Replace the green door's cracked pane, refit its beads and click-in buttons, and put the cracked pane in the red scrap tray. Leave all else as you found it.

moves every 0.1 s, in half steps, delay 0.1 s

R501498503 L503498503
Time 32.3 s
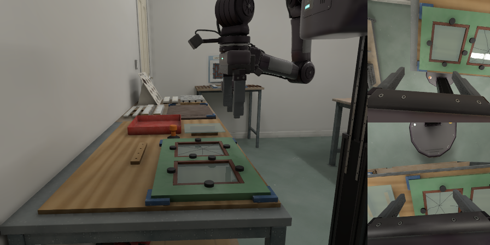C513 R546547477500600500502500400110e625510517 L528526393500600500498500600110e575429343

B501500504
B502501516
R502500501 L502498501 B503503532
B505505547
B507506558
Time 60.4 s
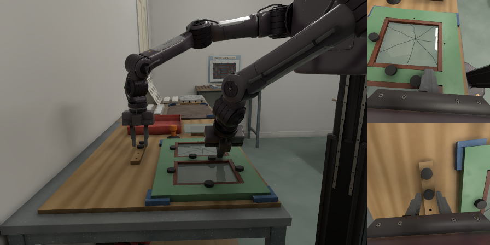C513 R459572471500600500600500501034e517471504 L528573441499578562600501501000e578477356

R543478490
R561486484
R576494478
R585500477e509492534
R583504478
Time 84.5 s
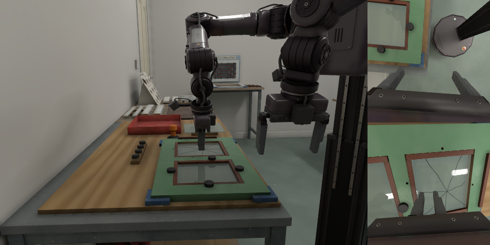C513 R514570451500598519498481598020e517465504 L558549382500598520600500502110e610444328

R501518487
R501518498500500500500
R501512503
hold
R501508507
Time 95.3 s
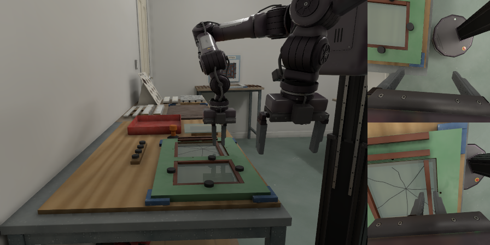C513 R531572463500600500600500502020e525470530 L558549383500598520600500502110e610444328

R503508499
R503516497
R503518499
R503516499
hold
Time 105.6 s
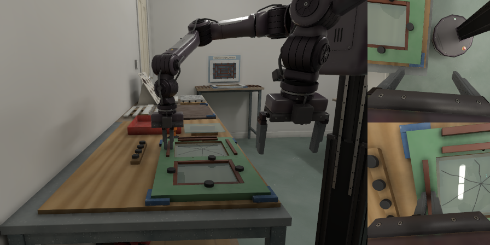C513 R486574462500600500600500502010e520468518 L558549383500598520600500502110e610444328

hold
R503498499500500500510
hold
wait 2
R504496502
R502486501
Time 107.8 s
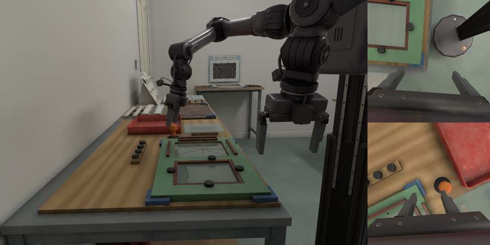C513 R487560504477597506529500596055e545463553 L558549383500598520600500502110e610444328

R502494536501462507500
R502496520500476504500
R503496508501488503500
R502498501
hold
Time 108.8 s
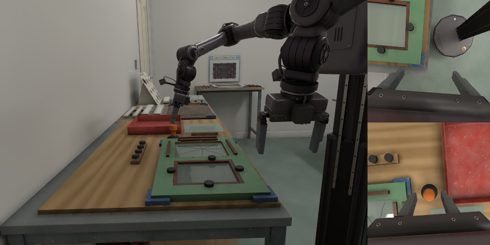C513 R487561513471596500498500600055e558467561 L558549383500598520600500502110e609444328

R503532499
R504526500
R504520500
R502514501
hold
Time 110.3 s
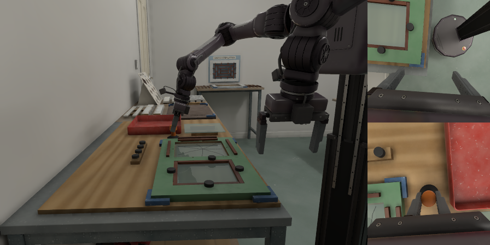C513 R487570513471596500498500600030e554466559 L558549383500598520600500502110e609444328

R505464498
R507458494
R514460478
R523470462
R534482440500500500500
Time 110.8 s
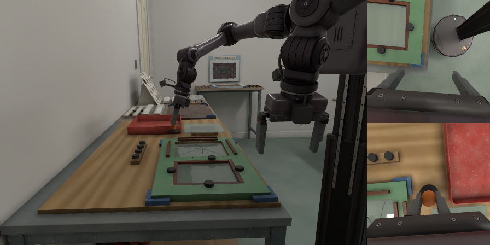C513 R488562512471596499498500600030e557466561 L558549383500598520600500502110e609444328

R541492424
R544498415498500499500
R548500412
R550500411
R549498410497500501500
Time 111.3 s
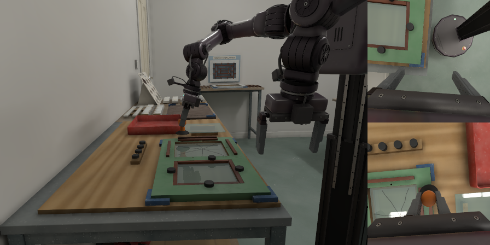C513 R499560490471596499498501600030e547464554 L558549383500598520600500502110e609444328

R547500413
R545502417
R540508430
R529514447498500499500e457500441
R519518469
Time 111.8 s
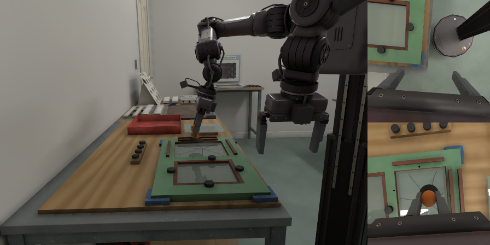C513 R509560469470596498498502600030e530464537 L558549383500598520600500502110e609444328

R511516485
R507510494
hold
hold
hold
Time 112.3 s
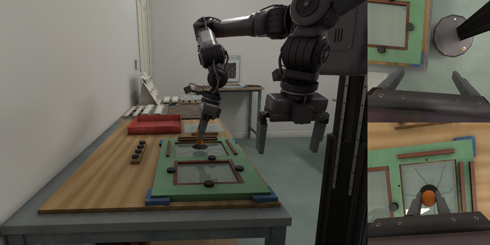C513 R513564463471596497498503600030e526465531 L558549383500598520600500502110e610444328

R502504501
R502510501
R502512501
R502512501
R502510501
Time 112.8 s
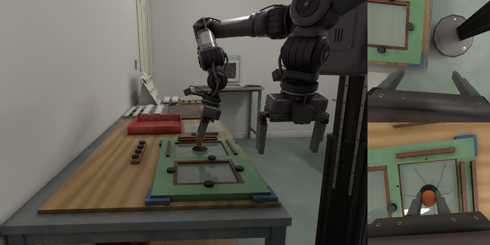C513 R513566463471596497498502600030e526465531 L558549383500598520600500502110e610444328

R502506501
R502498501
R502490501
R502480501
R501470498
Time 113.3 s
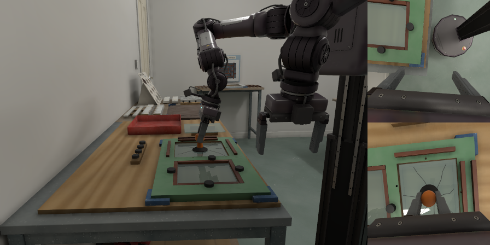C513 R513567463471596497498503600030e526466531 L558549383500598520600500502110e610444328

R503462499
R504456502
R497456512
R489464526
R478476547
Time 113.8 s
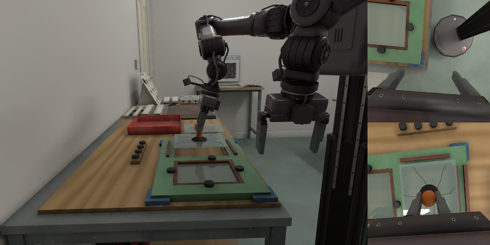C513 R512558464471596497498502600030e528463534 L558549383500598520600500502110e610444328

R468484567
R461492583
R457496593
R454498595501500503500
R454498595
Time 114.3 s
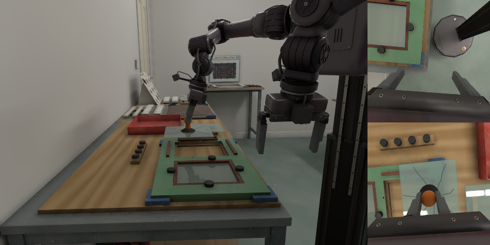C513 R503555483471596497498503600030e544464552 L558549383500598520600500502110e610444328

R454498595
R454496595
R454496594
R454496594
R456498594e521508507
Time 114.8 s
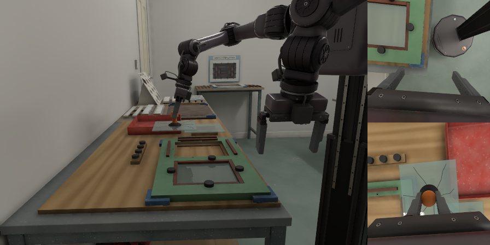C513 R488555512471596497498503600030e560467562 L558549383500598520600500502110e610444328

R454496595e510508502
R454494594e501504498
R454496594e491498496
R454498595e482496492
R456496594e472496488
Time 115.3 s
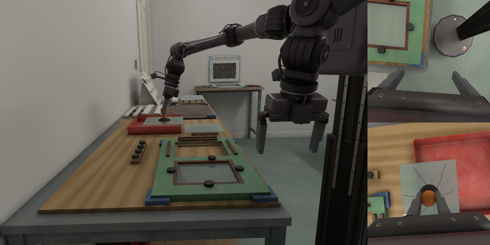C513 R474555539471596497498503600030e563468564 L558549383500598520600500502110e610444328

R459494587
R464494576
R475496555
R484494532
R496494514
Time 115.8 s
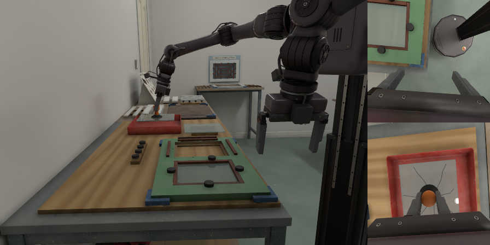C513 R464556558471596497498503600030e557466561 L558549383500598520600500502110e610444328

hold
hold
hold
hold
R503496499
R503502499
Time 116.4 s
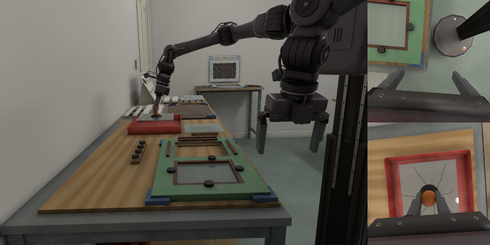C513 R463556560470595497498502600030e556466560 L558549383500598520600500502110e610444328

R503510497
R505520498
R503530499
R504532500
R503530499
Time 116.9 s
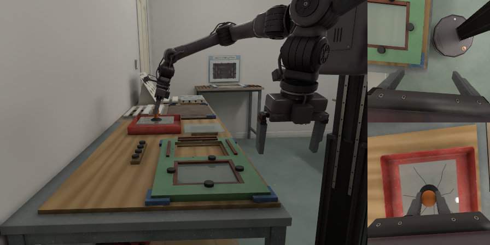C513 R463561560470595497498502600030e554466559 L558549383500598520600500502110e610444328

R503524497
R505516498
R504508500
R504506500
R503502499504500500500
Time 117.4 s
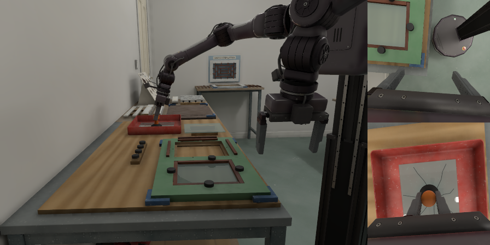C513 R463568560471596497498502600030e551466558 L558549383500598520600500502110e610444328

R503500497509500499500
R502500494513500501500
R502500494517500501500
R503500493520500500500
R503500493522500500500
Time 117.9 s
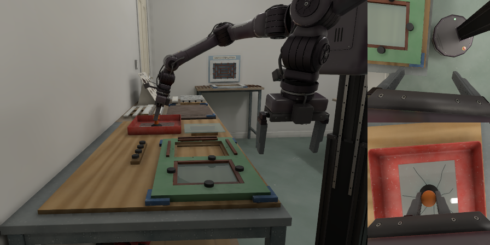C513 R463568559470595505498494600030e551466557 L558549383500598520600500502110e610444328

R503498493522500500500
R504498491524500499500
R503498493522500500500
R505498493515500500500
R505494498509500499500
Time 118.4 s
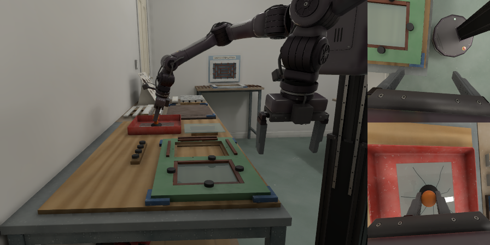C513 R463567557470593523499475597030e548466556 L558549383500598520600500502110e610444328

R504488500
R504476502493500501500
R505470504483500499500
R505468509475500498500
R502466510470500500500
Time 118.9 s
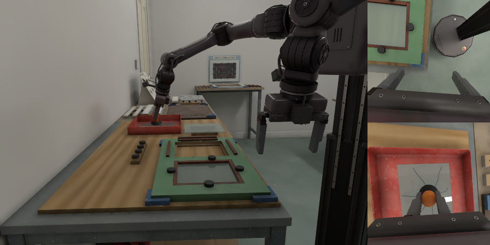C513 R463564557470593523499475597030e551466557 L558549383500598520600500502110e610444328

R501468507471500501500
R501474507478500500500
R501482503487500501500
hold
hold
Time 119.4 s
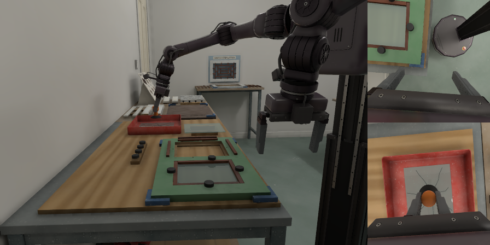C513 R463557560470596500498500600030e555466560 L558549383500598520600500502110e610444328

hold
R504498500
R510498498
R521498491
R543498481
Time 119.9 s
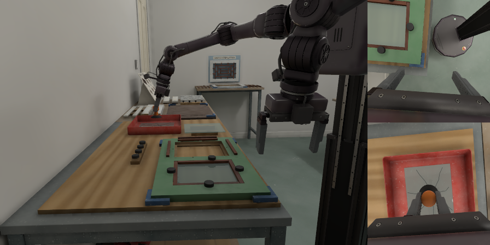C513 R464557560470595500498500600030e556466560 L558549383500598520600500502110e610444328

R569500470
R590500462
R601500455e577514523
R603500452e577516517
R603502452
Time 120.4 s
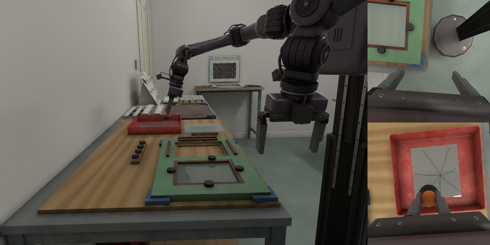C513 R480557553470595500499499600030e573468567 L558549383500598520600500502110e610444328

R601504451
R602504454499500497500
R599500455e571502501
R593500459e567506495
R575500466
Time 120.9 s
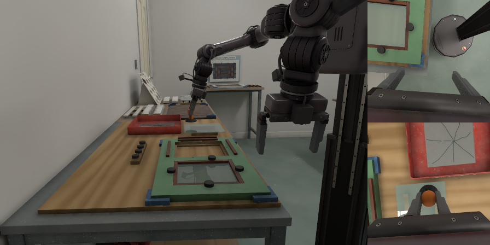C513 R510558539470596500499500600030e595470569 L558549383500598520600500502110e609444328

R551500476
R530502486
hold
hold
hold
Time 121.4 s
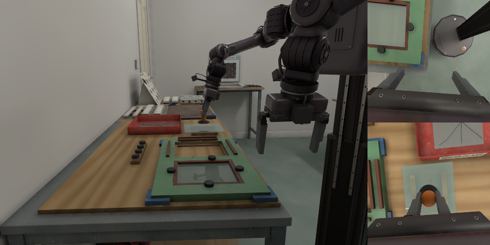C513 R522559533471596500499500600030e604469568 L558549383500598520600500502110e609444329

hold
R503508499
R503518499
R503522499
R503522499
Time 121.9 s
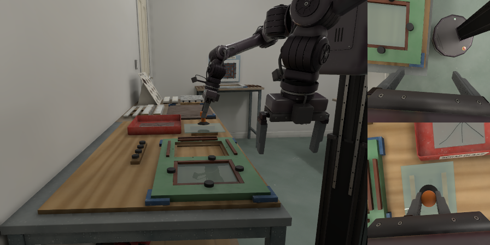C513 R522561533471596500499500600030e604469568 L558549383500598520600500502110e609444328

R503518499e495508502
R503510499
R503496499
R503486499
R501474498
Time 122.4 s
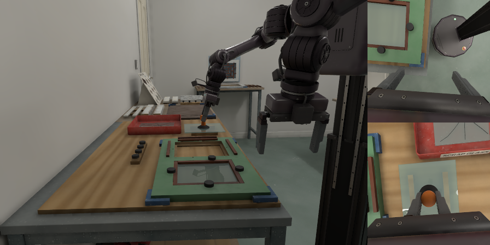C513 R522564533471596499498500600030e603470568 L558549383500598520600500502110e610444328

R501468492
R497472475
R491476455e465506507
R484484430e432506506
R480492414e403504503
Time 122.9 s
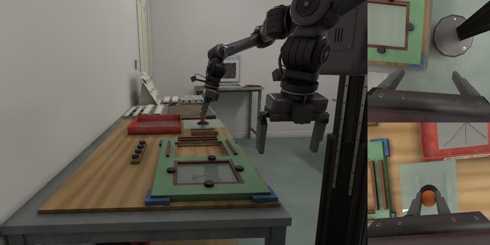C513 R521559530471596500499500600030e600470569 L558549383500598520600500502110e610444328

R478498402e380500496
R480498398
R485498401
R491500403
R494500404
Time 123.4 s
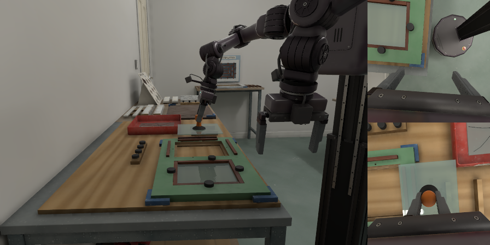C513 R514558502471596500499500600030e567468565 L558549383500598520600500502110e610444328

R495500407
R497502408
R501502409e399484410
R505502415e413484407
R505502422
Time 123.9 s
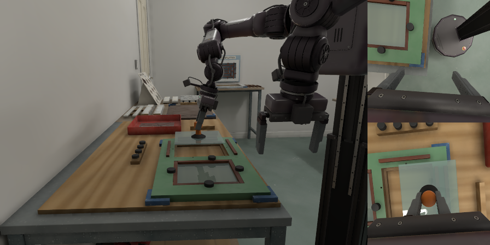C513 R512560479471596500499500600030e536464545 L558549383500598520600500502110e610444328

R505500441
R505498463
R503498482
hold
hold
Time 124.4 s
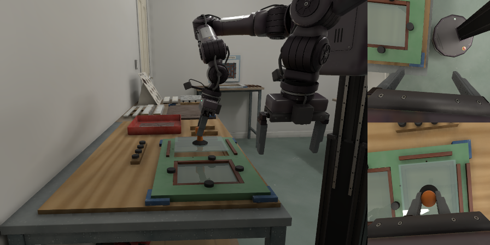C513 R513561463471596500499500600030e525463530 L558549383500598520600500502110e610444328

hold
hold
hold
R502498501498500499500
R502502501497500497500
R504504502495500496500
